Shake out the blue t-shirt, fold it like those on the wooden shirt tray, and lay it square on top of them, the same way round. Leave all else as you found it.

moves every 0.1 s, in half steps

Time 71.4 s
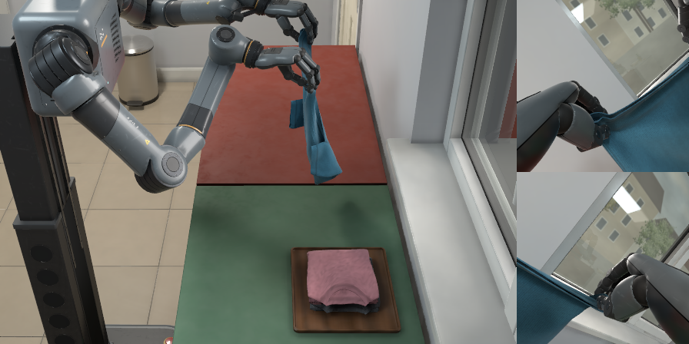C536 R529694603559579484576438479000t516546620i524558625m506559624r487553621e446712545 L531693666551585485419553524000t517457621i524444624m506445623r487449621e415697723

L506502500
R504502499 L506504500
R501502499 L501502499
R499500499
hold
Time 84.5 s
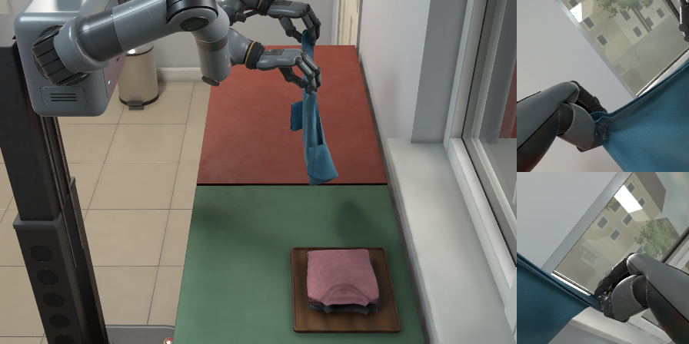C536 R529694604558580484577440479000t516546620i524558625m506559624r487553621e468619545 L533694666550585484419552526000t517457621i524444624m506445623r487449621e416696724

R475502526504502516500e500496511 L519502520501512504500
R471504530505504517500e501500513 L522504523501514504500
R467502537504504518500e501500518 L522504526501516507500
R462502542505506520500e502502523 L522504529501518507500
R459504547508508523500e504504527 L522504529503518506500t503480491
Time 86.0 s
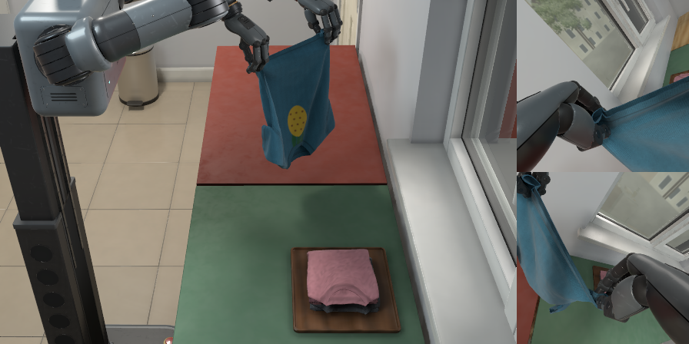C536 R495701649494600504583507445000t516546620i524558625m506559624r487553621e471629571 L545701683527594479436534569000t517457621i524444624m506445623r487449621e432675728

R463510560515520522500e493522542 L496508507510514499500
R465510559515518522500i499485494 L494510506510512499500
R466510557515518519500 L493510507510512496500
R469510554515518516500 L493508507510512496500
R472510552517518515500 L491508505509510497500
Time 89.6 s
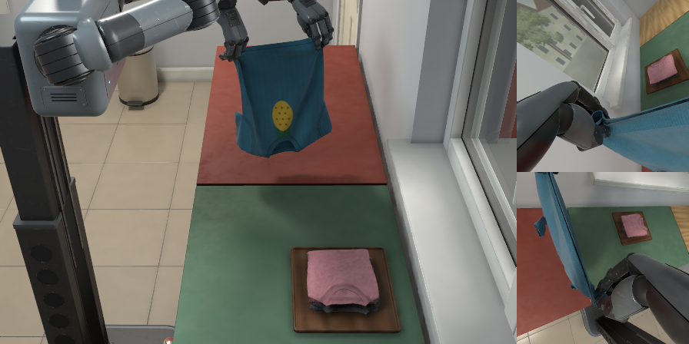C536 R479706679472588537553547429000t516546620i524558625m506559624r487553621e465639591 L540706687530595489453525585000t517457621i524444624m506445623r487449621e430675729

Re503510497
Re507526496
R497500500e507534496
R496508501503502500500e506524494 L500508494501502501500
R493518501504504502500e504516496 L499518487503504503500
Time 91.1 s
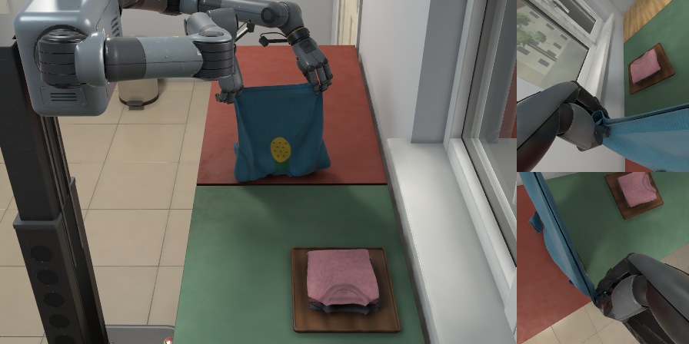C536 R477732664475578557533562429000t516546620i524558625m506559624r487553621e474658570 L539732665528596495459517589000t517457621i524444624m506445623r487449621e435686723

R494552442510514504500e503568425 L497552436506502497500
R496550443507514504500e483622419 L497550439506502497500
R496552443508514503500e466634419 L497552439506504497500
R496558440508516503500e454618420 L497556436504504499500
R496564438508518503500e447600424 L497562433504504499500
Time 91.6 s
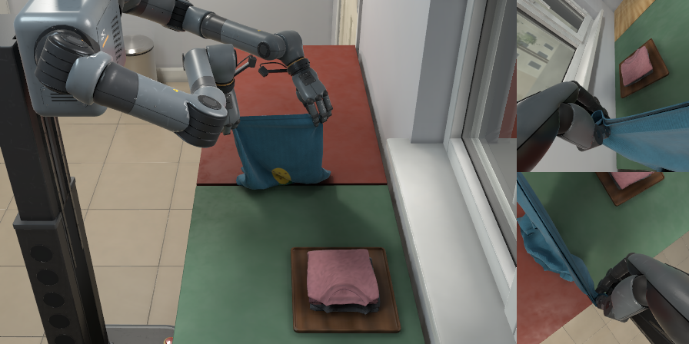C536 R476747648481573566520569430000t516546620i524558625m506559624r487553621e469685548 L538747648529596499461513591000t517457621i524444624m506445623r487449621e439694715

R497566439510518502500e437592428 L497564433504504496500
R496566438510516502500e421592432 L497564436504502496500
R496566438510516502500e408588438 L496564435503502497500
R496566438508516503500e401580448 L497564433503502497500
R496566438507514502500e395572457 L497564436506502497500
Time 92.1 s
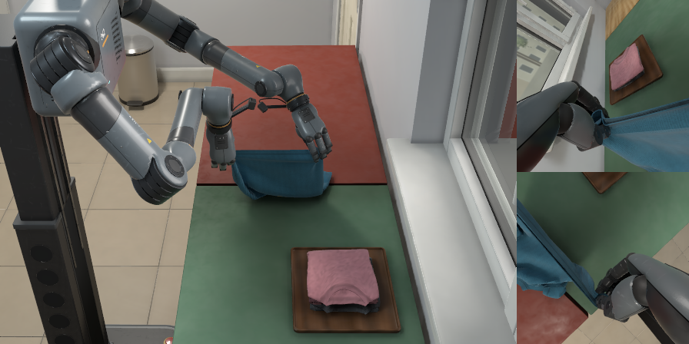C536 R476764631490566574508575434000t516546620i524558625m506559624r487553621e447708531 L537764630531595502464510593000t517457621i524444624m506445623r487449621e443704702

R499566438507514499500e393560464 L497562439506502497500
R497566439507512499500e402546469 L497560439504502496500
R497564439506510500500e426524469 L499558441504500496500
R499562441506508500500 L498558443506500497500
R501558443506508500500 L501554446506500497500
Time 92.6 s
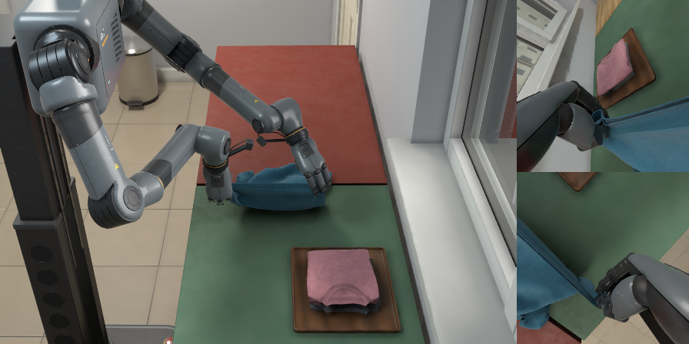C536 R475781615497561579503579439000t516546620i524558625m506559624r487553621e425717522 L537781614533594506465506593000t517457621i524444624m506445623r487449621e445712686

R500556448506508500500 L500552448506500497500
R498552449506506500500 L498548452506500497500
R498548452504504502500 L498544455506500497500
R498544458503504500500 L500540459506500497500
R499540462503504500500 L499536465504500496500
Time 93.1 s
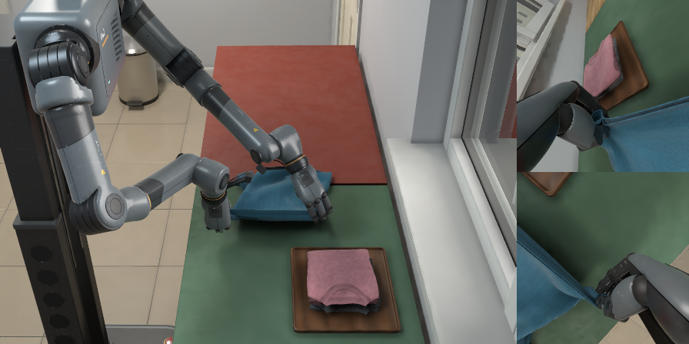C536 R475793603501557582500582443000t516546620i524558625m506559624r487553621e417717516 L537793602534593511465502594000t517457621i524444624m506445623r487449621e447714669

R499536467503504500500e490494487 L498532469503500497500
R499530473503502500500 L499526473504500499500
R499522479 L500518480
R499510490 L502510490
R500502497
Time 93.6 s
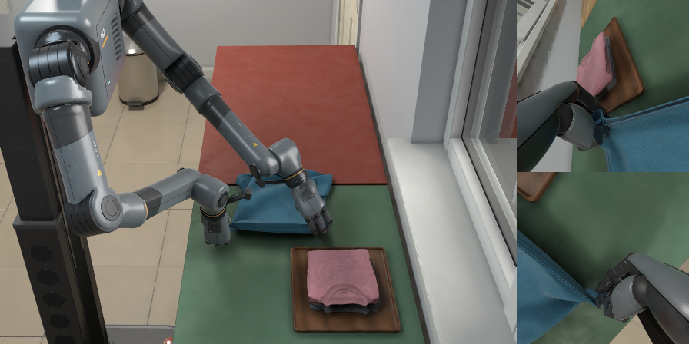C536 R475799598502556583499583444000t516546620i524558625m506559624r487553621e416716514 L536799597535593513465500594000t517457621i524444624m506445623r487449621e448714659

hold
L499498501
hold
hold
hold
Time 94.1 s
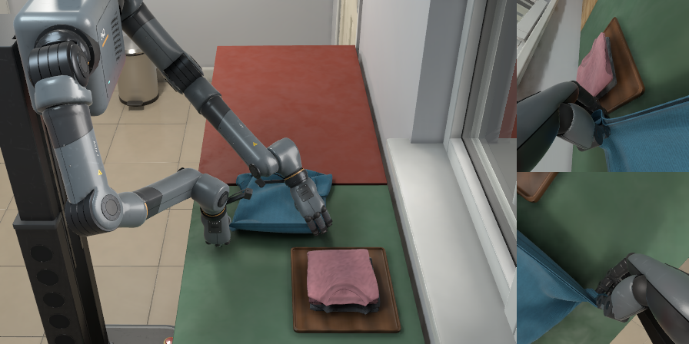C536 R475799598502556583499583444000t516546620i524558625m506559624r487553621e416716514 L536798597535593513465500594000t517457621i524444624m506445623r487449621e448714659

hold
hold
hold
R497500497t503512495i499488495m500495498 L500504497t503483493i499513495m500505498
R496500493t502509496i499490496m500496498 L503508494t502493497i499507497m500501499r500496500
R497500491t502505498i499492497m500497499r500501500 L503508492t500504502i500500499m500497501r499493500
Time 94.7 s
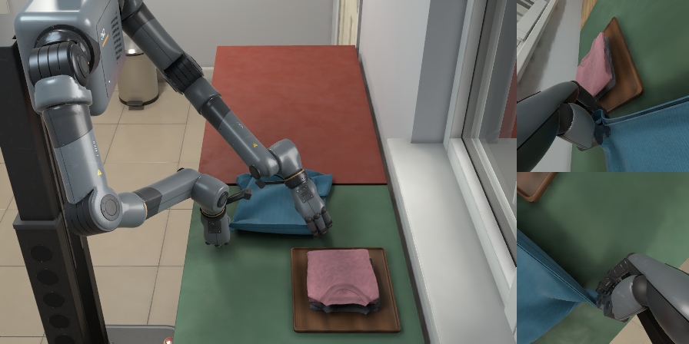C536 R474799597502556583499583444000t516545621i524558625m506559624r487553621e415716513 L536799597535593513465500594000t517457621i524443624m506445624r487448621e448714658

R499500490t501495502i500498499m500499500r500505500 L502506493t500509502i500497500m500495501r499493500
R497498491t500488503i500502500m500502500r499508500 L502506496t500512502i500495501m500494501r499493500
R497498491t500488503i500503500m500502500 L502504496t500510501
R499498493t500485502i501507501m500506501r499507500 L500502494t500507500i500495500m500495500r499494500
R499498496t500495500i500503500m500502500r500502500 L500500494t500502500i500498500m500498500r500497500
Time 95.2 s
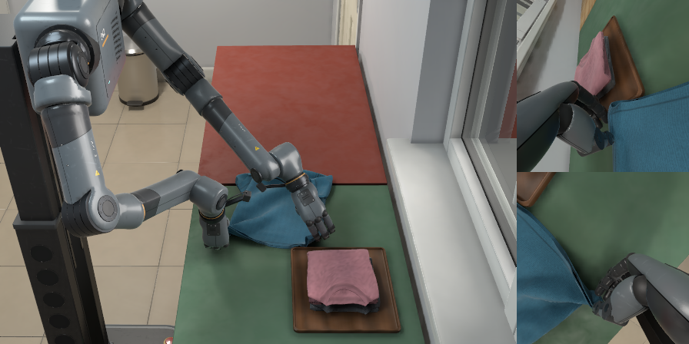C536 R474799595501556583499583444012t517533624i525561625m506561624r486562621e414715512 L537800595535593513465500594015t517470624i525438625m506438625r486438621e449713655

R499498496t500494500i501506500m500506500r499506500 L500500494t500504500i501495500m500495500r499494500
R500498494t500500499i500501500m500501500r500501500 L502498493t500502500i500497500m500497500r500497500
R499498493t500494500i501506500m500507500r499507500 L500498492t500506500i501494500m500494500r499494500
R497496491t500498500i500502500m500502500r500502500 L499500493t500502500i500498500m500498500r500498500
R497492489496494498500t500495500i500505500m500505500r500505500 L500496494t500504500i500496500m500496500r500496500
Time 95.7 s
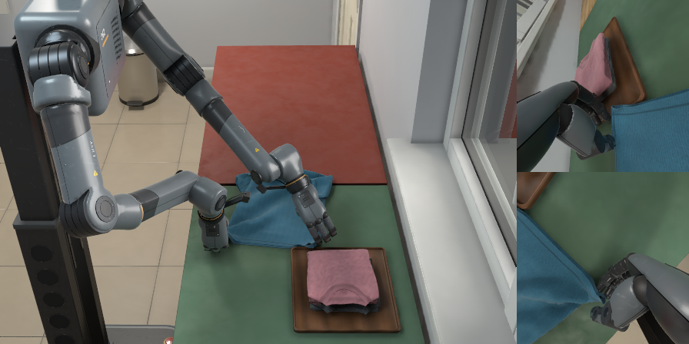C536 R474798593502556583499583444025t517526623i525568625m506568624r486568621e414714510 L537800593535593513465500594026t517475623i525432625m506432625r485431621e449712653

R496486484493488498500t500498500i500502500m500502500r500502500 L500486494m500498500r500498500
R495478477492484500500t500496500i500503500m500503500r500503500 L500476494t500503500i500497500m500497500r500497500
R492474469492484500500t500498500 L500470494i500498500
R491468467492484500500t500498500i500502500m500502500r500502500 L500460492t500502500i500498500m500498500r500498500
R489466466492486500500 L500458492r500499500
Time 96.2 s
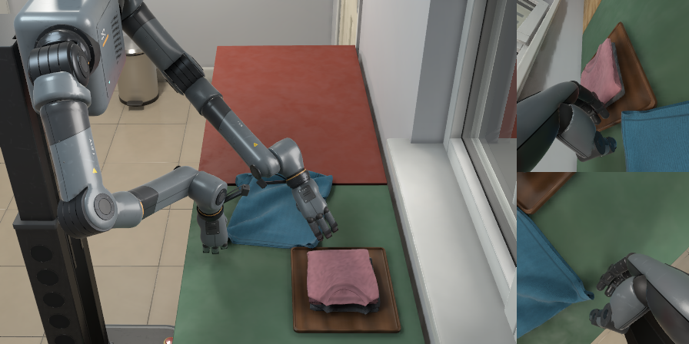C536 R471792587491562578507578438032t517523623i526571625m506571624r485571621e415709505 L537793591535593513465500594032t517478623i526429625m506429625r485428621e448713656

R493478479494492500500t500499500 L500474494
R497492491
L501500501
R501500501
hold
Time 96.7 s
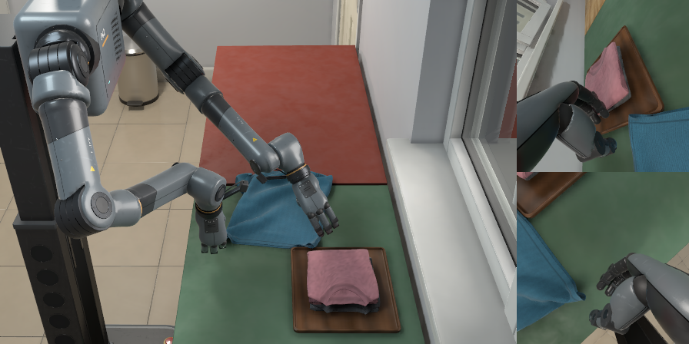C536 R470789583489564576509577436033t517522623i526572625m506572625r485572621e415706502 L537790590535593513465500594034t517478623i526428625m506428625r485428621e448713658

hold
R497500500 L497498500
R496498501 L494498500
hold
hold
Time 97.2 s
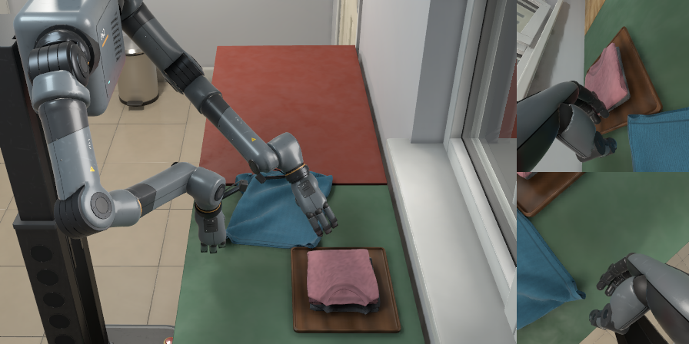C536 R470789584489564576509577436033t517522623i526572625m506572625r485572621e415707502 L537790591535593513465500594034t517478623i526428625m506428625r485428621e448714658

hold
R500496500497494497500 L500492503499498501500
R500490497496490496500t500499500i500501500 L500484506
R502486496493486496500e516488493 L500480508499496501500
R502484496492484494500m500501500r500501500 L500480511497496503500t500501500i500499500r500499500
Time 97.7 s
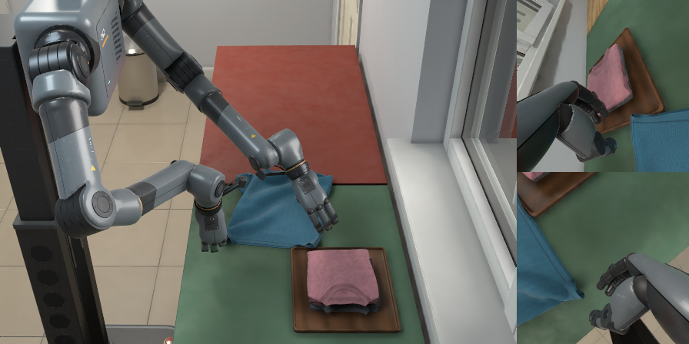C536 R470787583485567573515574435034t516521623i526572625m506572625r485572621e416705501 L537787591534593513463501593034t517478623i526428625m506428625r485428621e448714661

R500482497490482493500 L501478516497496503500
R500482494489480494500 L500474517497494503500m500499500
R500480494487478493500 L498470521494494503500
R502478496488474490500t500499500i500501500 L498470524494494503500t500501500
R500478497488474490500 L499470528496494504500
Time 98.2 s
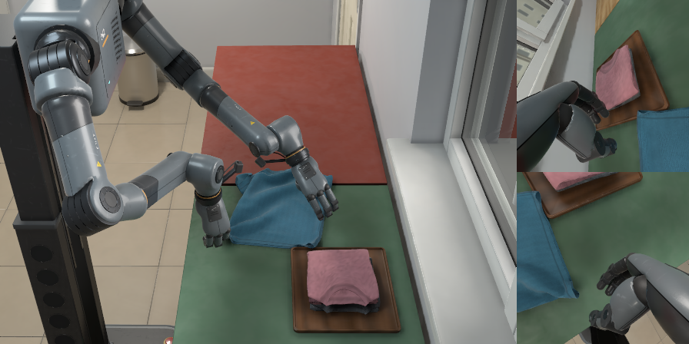C536 R470782581477576561534565432035t516521623i526573625m506573625r485573621e420702500 L536780597531594511459503591035t517479623i526427625m506427625r485427621e446715668

R500478497486472491500m500501500r500501500 L499470531496494504500i500499500m500499500r500499500
R502478496485472490500 L499470534496492504500
R503476497485470490500t500499500i500501500m500501500 L499470540494492506500t500501500
R500478497485468490500 L499470542494492506500
R500478500483468488500t500499500m500501500r500501500e525486501 L498474544494492506500t500501500i500499500m500499500r500499500
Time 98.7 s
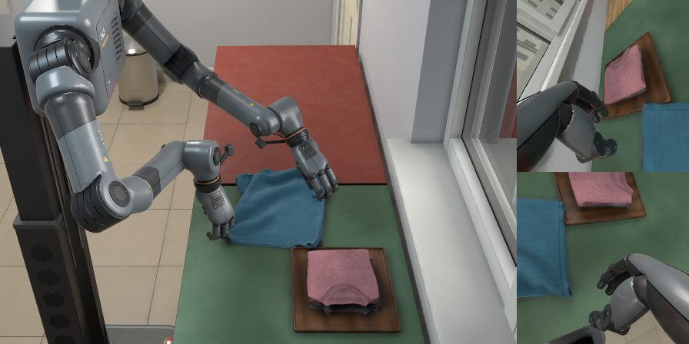C536 R470776580470585543558552437037t516520623i526574625m506574625r485574621e425700500 L536772606527596508452506588037t517480623i526426625m506426625r485426621e443716677

R500478500483468488500 L498476547493492504500
R500478500483468488500t500499500i500501500m500501500r500501500 L497478549494492506500t500501500r500499500
R499482501483468488500 L497482552496490504500
R498482504485466487500t500498500r500501500 L499482554494490503500t500501500i500499500m500499500r500499500
R498484504490466484500 L496486556493488504500
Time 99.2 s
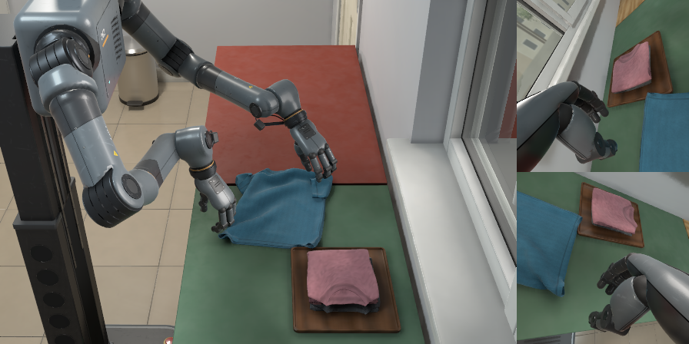C536 R470771579471594519580535451040t516519623i526575625m506575625r485575621e430697500 L535766620523597505445509583039t516481623i526425625m506425625r485425621e439715687

R500484503496468482500m500501500 L497488558491484505500t500501500
R500486503499468482500 L496490562490482504500
R501486501496468482500i500501500r500501500 L496488565490482504500t500501500i500499500r500499500
R503486503496468482500 L494490569493484504500
R504488504499470482500t501499500m500501500e500480486 L495492573493484504500t500501500m500499500
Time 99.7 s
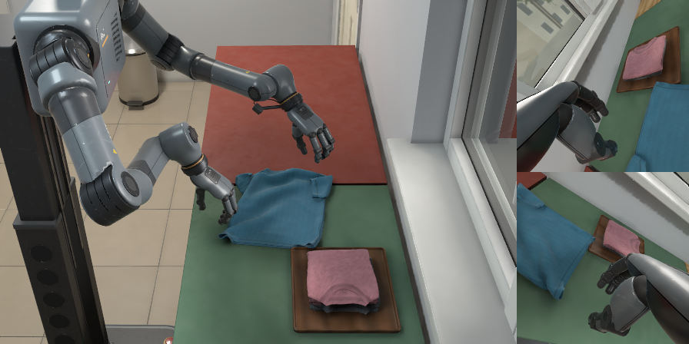C536 R471767580484598508596518477041t516518623i526576625m506576625r485576621e430694497 L534763637519598500432513572041t516482623i526424625m506424625r485424621e432715696

R504490504500470483500 L495494573491484503500
R506490503499472484500i500501500 L496494571491484503500t500501500r500499500
R506492503497474486500 L494496569493486504500
R506494503497474486500t500499500r500501500 L496496568493486504500i500499500
R506494503499476484500 L496496565494488503500
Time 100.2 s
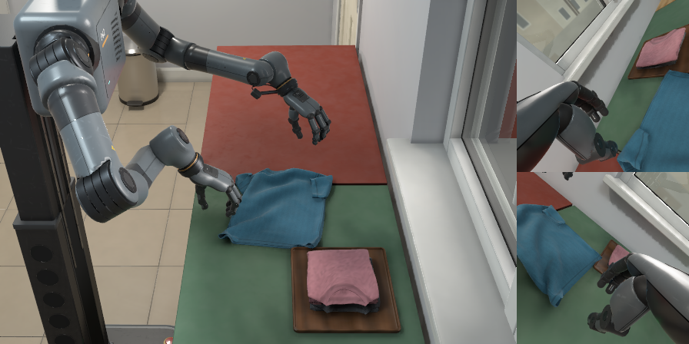C536 R473765581497600503600503503043t517517623i526577625m506577625r485577621e429689495 L533762656516599495422516561043t516483623i526424625m506423625r485423621e424713705

R504494504499478487500 L494498561494488503500
R504496504499482490500 L496498556496490501500
R506496503499484490500m500501500 L497500549496492501500t501501500m500499499
R503498503500486492500 L496500542496492501500
R503498503500488494500 L496500534497492503500m500499500
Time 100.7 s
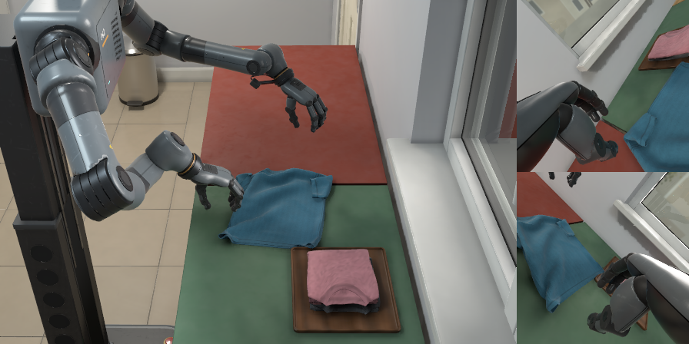C536 R474764582507600502598493520044t517516623i526577625m506578625r485577621e428687493 L532761670515598491417518553044t517483623i526423625m506423624r485423621e420710710

R501500501500492497500 L500500520499496501500t500501500
hold
L500500500
hold
hold
R500508500e506506500 L499508501e500508503
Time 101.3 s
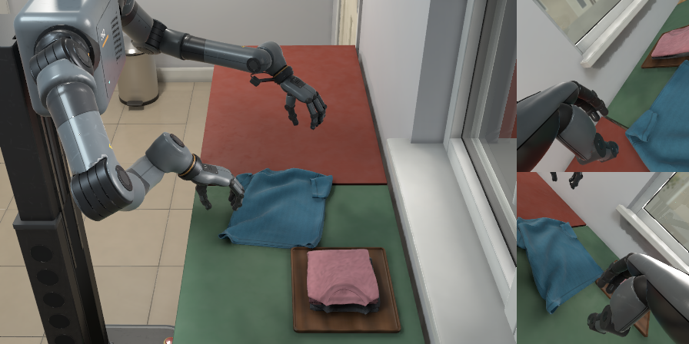C536 R475764582508600502597492524044t517516623i526577625m506578625r485577621e428687493 L532761673515598491416517551045t517484623i526423625m506422625r485423621e419710711

R500522500e506520500 L500524500e500522503
R500538500e501536501 L500540500e500538500
R500550500e499546501 L500550500e500544497
R500552500e499548501 L500552500e500544497
R500546500e499544501 L500546500e501542499
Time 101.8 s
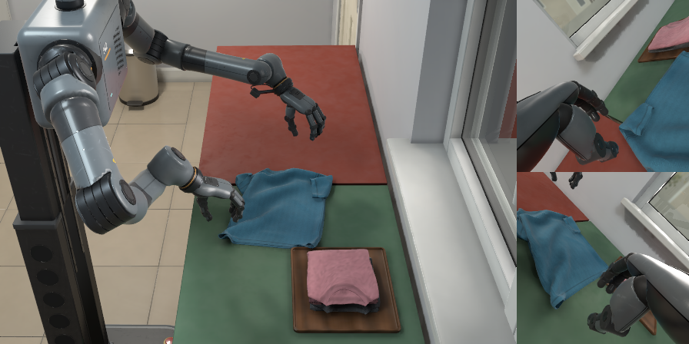C536 R475775582508600502597492524044t517516623i526577625m506578625r485577621e429696493 L532772673515598491416517551045t517484623i526423625m506422625r485423621e419719711

R500542500e500542500 L499540499e500540500
R500538500e500540500 L499538499e500540500
R500538500e500540500 L500538500e500540500
R500534500e501536499 L500534500e500540500
R500522500e503530497 L500522500e500534503
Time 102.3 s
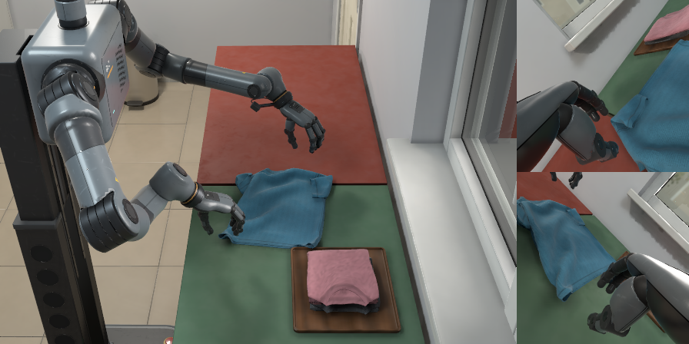C536 R475785582508600502597492524044t517516623i526577625m506578625r485577621e429707493 L532783673515598491416517551045t517484623i526423625m506422625r485423621e419730711

Re500514497
R499500499
hold
hold
hold
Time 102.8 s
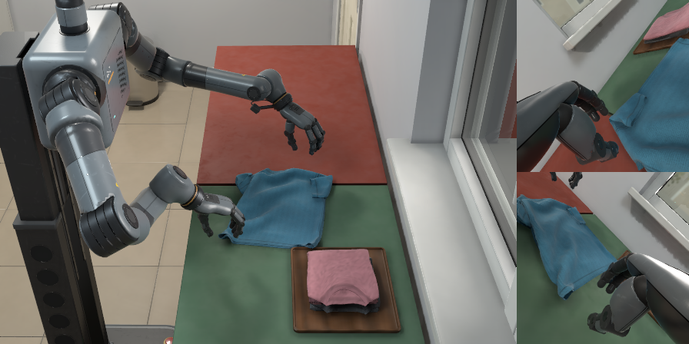C536 R474786582508600502597492524044t517516623i526577625m506578625r485577621e428709492 L532783673515598491416517551045t517484623i526423625m506422625r485423621e419732711

R500502508500504500500 L487500495t500499500i500501500m500501500
R498502516500508500500 L472498491501502501500t500498500i500502500m500503500r500502500
R497502523499512501500 L456496486t500496500m500501500
R495502527500516503500 L449494482501502501500t500498500i500502500m500502500r500502500
R495504530500518503500 L444496479501504501500t500497500i500502500r500502500
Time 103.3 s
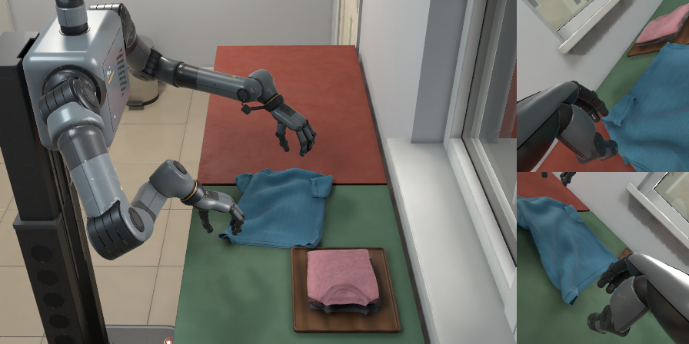C536 R474787586507600502599493515044t517516623i526577625m506578625r485577621e430715497 L523783670514599492416516552040t517481623i526425625m506424625r485424621e412733712

R496506531498518504500e519536537 L438498476500504503500t500492499i500505499m500503499r500504500
R495508532498520504500 L433500473500504503500t500497500i500503500m500504500
R496508534498520504500m500499500 L431500472500506503500t500495500i500503500m500502500r500504500
R496510534498518504500 L430502470501506501500t500501501i500500501r500502500
R496510534500516503500t500501500i500499500r500499500 L431506469501504501500t500499500i500501500m500501500r500502500
